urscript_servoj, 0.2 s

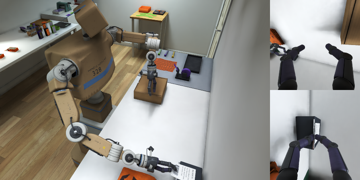R joints 43 36 -52 54 -1 4 59, 676 -352 84, 93 25 -28, 29 1 96, 0, tips 0 -7 145, 0 5 146. L joints 86 19 -72 98 -84 -10 74, 429 57 181, 20 -35 -92, 7 94 -34, 61, tips 0 39 146, 0 -38 147. Torso joints 493. Base. Camera 651 -811 947, -28 71 -64, 93 37 0
servoj([0.7465, 0.6278, -0.9070, 0.9494, -0.0194, 0.0711, 1.0263]) # right
rq_move(255) # right
set_thumb([0.000, -0.007, 0.145]) # right
set_index([0.000, 0.005, 0.146]) # right
servoj([1.4971, 0.3271, -1.2569, 1.7140, -1.4661, -0.1767, 1.2943]) # left
rq_move(133) # left
set_thumb([0.000, 0.039, 0.146]) # left
set_index([0.000, -0.038, 0.147]) # left
set_torso([0.493])
set_base([0.000, 0.000, 0.0000])

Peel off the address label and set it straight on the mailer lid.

servoj([0.7410, 0.6472, -0.9007, 0.9877, -0.0257, 0.0507, 1.0328]) # right
set_thumb([0.000, 0.000, 0.142]) # right
set_index([0.000, -0.007, 0.141]) # right
servoj([1.4970, 0.3268, -1.2573, 1.7107, -1.4654, -0.1763, 1.2916]) # left
rq_move(132) # left
set_base([0.000, 0.000, -0.0002])
